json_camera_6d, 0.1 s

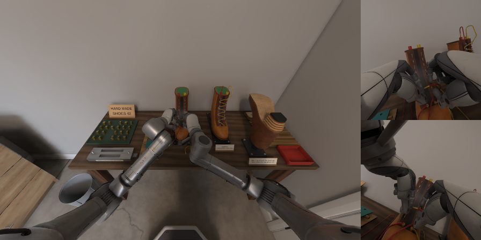R 22 3 713, -26 0 97, 0 -100 0, 5, tips 17 35 122, 19 66 124, 7 47 80, -11 44 71. L -8 1 726, 48 32 82, 1 93 -37, 0, tips 19 -44 122, 19 -57 123, 7 -48 67, -11 -47 60. Base. Head 0 42. Camera 618, 0 -74 -67
{"right": {"position": [0.022, 0.003, 0.713], "rotation": [-0.966, 0.001, -0.257, -0.001, -1.000, -0.001], "gripper": 0.005, "thumb": [0.017, 0.035, 0.122], "index": [0.019, 0.066, 0.124], "middle": [0.007, 0.047, 0.080], "ring": [-0.011, 0.044, 0.071]}, "left": {"position": [-0.008, 0.001, 0.726], "rotation": [0.877, -0.183, -0.443, 0.007, 0.929, -0.371], "gripper": 0.000, "thumb": [0.019, -0.044, 0.122], "index": [0.019, -0.057, 0.123], "middle": [0.007, -0.048, 0.067], "ring": [-0.011, -0.047, 0.060]}, "base": [0.000, 0.000, 0.000], "head": [0.000, 0.732]}

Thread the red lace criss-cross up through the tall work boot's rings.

{"right": {"position": [0.023, 0.002, 0.714], "rotation": [-0.967, 0.009, -0.255, -0.010, -1.000, 0.000], "gripper": 0.005, "thumb": [0.017, 0.035, 0.122], "index": [0.019, 0.065, 0.124], "middle": [0.007, 0.047, 0.080], "ring": [-0.011, 0.044, 0.071]}, "left": {"position": [-0.007, 0.001, 0.726], "rotation": [0.877, -0.181, -0.444, 0.005, 0.929, -0.370], "gripper": 0.000, "thumb": [0.019, -0.050, 0.119], "index": [0.020, -0.055, 0.122], "middle": [0.007, -0.048, 0.068], "ring": [-0.011, -0.047, 0.060]}, "base": [0.000, 0.000, 0.000], "head": [-0.001, 0.732]}
